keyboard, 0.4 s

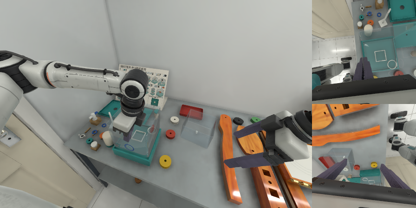R 273 359 213, -33 90 27, -63 0 -77, 128. L -115 387 274, -24 97 8, 31 1 95, 3. Base. Head 20 38. Camera 579, 0 62 79, 100 0 0

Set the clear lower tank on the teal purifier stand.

L> a4 f1 w4 x3
